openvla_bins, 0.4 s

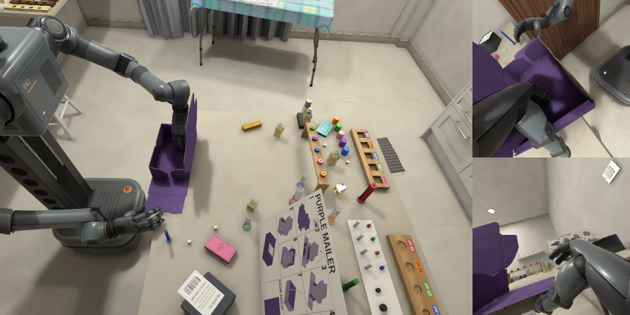R -306 191 988, 73 -38 56, 63 6 -78, 81, tips 17 -2 123, 28 95 124, 6 95 125, -17 96 121. L -246 -100 1190, -3 31 95, 3 -95 31, 94, tips 17 9 123, 29 -102 125, 6 -102 125, -18 -102 121. Base. Camera 941, 6 -60 -80

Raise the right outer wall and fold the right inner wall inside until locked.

136 112 105 155 96 157 215 128 128 128 128 128 128 128 128 128 128 128 128 128 128 128 128 128 128 255 128 128 128 128 128 128 128 128 128 128 128 128 128 128 128
